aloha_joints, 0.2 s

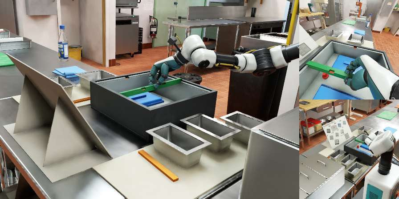R joints 21 56 74 20 -68 93, 481 -707 1024, 50 1 -87, -5 -100 -3, 10, tips 15 33 124, 23 56 125, 6 60 126, -10 43 56, -22 42 51. Torso joints 398. Base. Camera 1266 143 1395, -63 -70 -35, -75 66 4
[0.360, 0.970, 1.286, 0.346, -1.193, 1.623, 0.11, 0.015, 0.033, 0.124, 0.023, 0.056, 0.125, 0.006, 0.060, 0.126, -0.010, 0.043, 0.056, -0.022, 0.042, 0.051, 0.398, 0.000, 0.000, 0.000]

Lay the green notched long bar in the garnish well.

[0.325, 0.984, 1.301, 0.357, -1.163, 1.659, 0.01, 0.013, 0.049, 0.118, 0.024, 0.055, 0.125, 0.005, 0.046, 0.119, -0.011, 0.043, 0.056, -0.022, 0.042, 0.051, 0.398, 0.000, 0.000, 0.000]
